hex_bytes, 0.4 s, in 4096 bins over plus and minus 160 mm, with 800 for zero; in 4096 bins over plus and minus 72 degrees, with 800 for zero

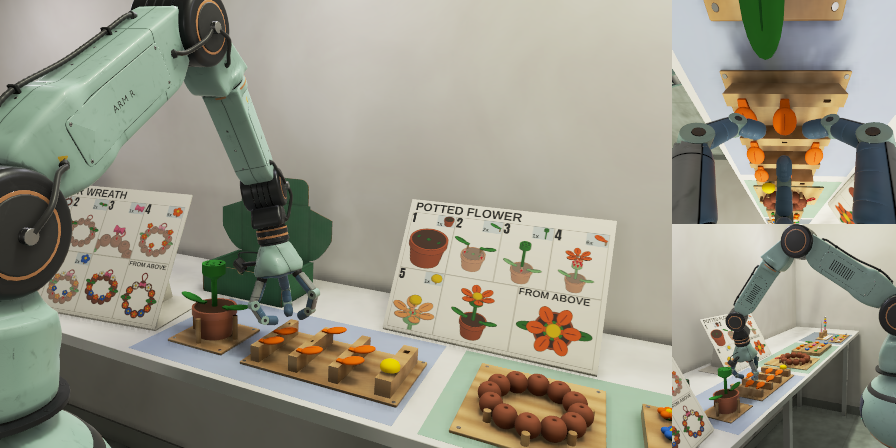R -77 395 957, 21 97 -12, 82 -10 56, 44, tips 0 -30 132, 26 15 133, -26 15 132. Base. Camera 457, 1 21 98, 100 -3 0

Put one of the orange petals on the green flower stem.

82A7E788F800800800B0E800800800800800800800800800800800800
